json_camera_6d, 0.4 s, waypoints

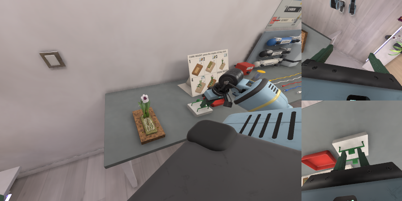R 326 25 600, -8 57 82, -96 19 -23, 34. L -259 162 103, 0 77 64, -77 41 -49, 110. Base. Head -40 40. Camera 475, 0 -77 -64
{"right": {"position": [0.326, 0.025, 0.600], "rotation": [0.284, 0.799, -0.531, -0.955, 0.189, -0.227], "gripper": 0.034}, "left": {"position": [-0.259, 0.162, 0.103], "rotation": [0.641, 0.493, -0.588, -0.767, 0.412, -0.491], "gripper": 0.110}, "base": [0.000, 0.000, 0.000], "head": [-0.697, 0.699]}

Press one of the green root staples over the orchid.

{"right": {"position": [0.326, 0.031, 0.606], "rotation": [0.284, 0.798, -0.531, -0.955, 0.189, -0.228], "gripper": 0.034}, "left": {"position": [-0.259, 0.162, 0.103], "rotation": [0.641, 0.493, -0.588, -0.767, 0.412, -0.491], "gripper": 0.110}, "base": [0.000, 0.000, 0.000], "head": [-0.695, 0.698]}
